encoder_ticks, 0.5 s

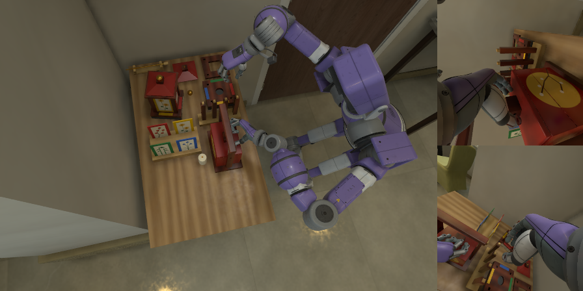R joints 145 47 -67 98 -100 103 -131, 540 -199 1143, 0 0 -100, 100 -3 0, 24, tips 15 27 124, 24 66 125, 6 66 125, -10 40 65. L joints 125 34 -94 116 39 -41 -5, 568 -54 933, 80 -6 -60, 6 100 -3, 60, tips 15 -9 124, 24 -83 126, 7 -84 125, -10 -40 66. Torso joints 308. Base. Camera 733 355 1997, -10 -33 -94, -98 21 3
3693,2581,1288,3163,905,3219,562,24,15,27,124,24,66,125,6,66,125,-10,40,65,3471,2436,981,3372,2495,1579,1996,60,15,-9,124,24,-83,126,7,-84,125,-10,-40,66,308,0,0,2048

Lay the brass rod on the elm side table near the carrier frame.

3665,2587,1242,3119,799,3222,692,24,15,28,124,24,67,125,6,67,125,-10,40,65,3508,2481,1031,3514,2555,1429,2089,60,15,-9,124,24,-84,126,7,-84,125,-10,-40,65,308,0,0,2048
